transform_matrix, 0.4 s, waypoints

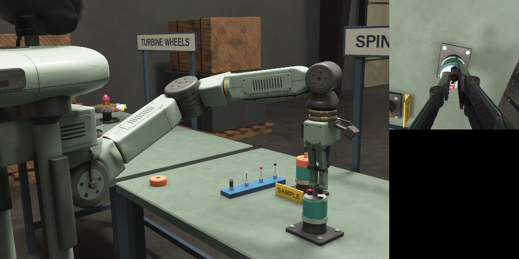R 665 -361 145, 0 0 -100, -100 -3 0, 12. Base. Camera -276 -879 502, 69 69 -21, 70 -71 -3
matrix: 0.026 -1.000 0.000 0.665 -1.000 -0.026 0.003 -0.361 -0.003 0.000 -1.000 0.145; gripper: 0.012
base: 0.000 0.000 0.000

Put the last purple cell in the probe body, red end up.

matrix: 0.025 -1.000 0.000 0.665 -1.000 -0.025 0.003 -0.361 -0.003 0.000 -1.000 0.135; gripper: 0.000
